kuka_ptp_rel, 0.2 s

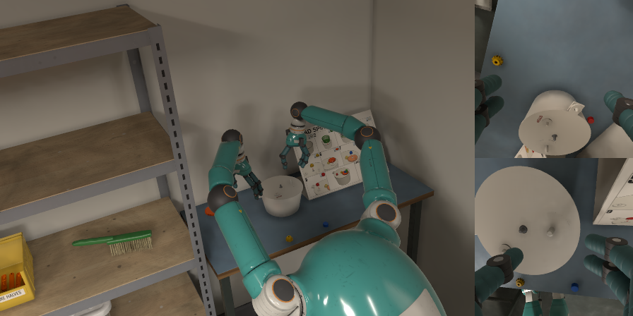R joints 151 77 -112 64 125 -92 119, 606 -356 191, 5 17 -98, -26 -95 -18, 60, tips 0 -39 146, 12 38 147, -12 38 147. L joints 154 27 -102 48 -47 88 58, 581 -80 216, 2 -17 -99, 99 14 0, 100, tips 0 59 145, 12 -58 147, -12 -58 147. Torso joints 320. Base. Camera -607 812 1170, 71 -52 -48, -64 -76 -11

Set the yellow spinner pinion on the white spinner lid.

R: GRIP(85.6)
R: SET_thumb({thumb_x 0.0, thumb_y -16.8, thumb_z 3.0})
R: SET_index({index_x 0.0, index_y 16.8, index_z 2.9})
R: SET_middle({middle_x 0.0, middle_y 17.5, middle_z 1.9})
L: GRIP(100.2)
